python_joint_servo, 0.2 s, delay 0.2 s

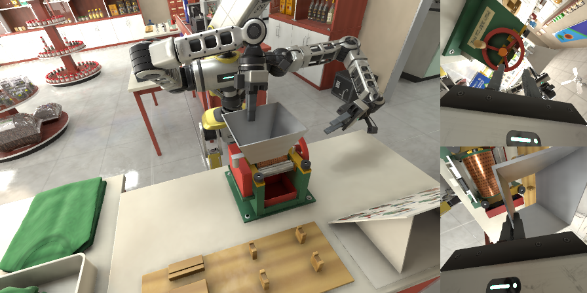R joints 123 12 -90 91 -79 101 -15, 430 -13 337, 34 -15 -93, 94 9 33, 3. L joints 53 95 -78 106 4 59 -3, 374 289 198, 32 -94 -10, 39 3 92, 38. Torso joints 378. Base. Camera 932 -148 661, -77 6 -63, 16 98 -11
right.servo_j([2.138, 0.202, -1.565, 1.590, -1.384, 1.760, -0.268])
right.gripper.move(0.003)
left.servo_j([0.931, 1.661, -1.360, 1.852, 0.067, 1.037, -0.045])
left.gripper.move(0.038)
torso.move(0.378)
base.move(0.000, 0.000, 0.000)

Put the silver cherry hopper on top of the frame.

right.servo_j([2.153, 0.066, -1.543, 1.643, -1.340, 1.739, -0.076])
right.gripper.move(0.000)
left.servo_j([0.932, 1.662, -1.359, 1.854, 0.067, 1.035, -0.044])
